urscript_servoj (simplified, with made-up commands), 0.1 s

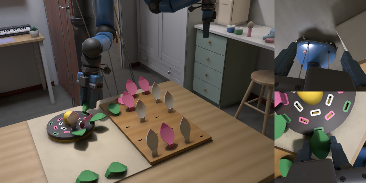R joints 82 -3 105 -7 -88 27, 105 -604 60, -9 -25 -96, -94 34 0, 41. L joints -22 32 82 0 -113 21, 571 22 191, 0 0 -100, 0 -100 0, 94. Torso joints 747. Base. Camera 488 -1477 581, -18 87 -45, 98 19 -3
right: servoj([1.4343, -0.0576, 1.8338, -0.1273, -1.5321, 0.4762])
right: rq_move(145)
left: servoj([-0.3757, 0.5519, 1.4291, -0.0023, -1.9796, 0.3747])
left: rq_move(0)
set_torso([0.747])
set_base([0.000, 0.000, 0.0000])

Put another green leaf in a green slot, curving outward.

right: rq_move(104)
set_base([0.000, 0.000, -0.0003])
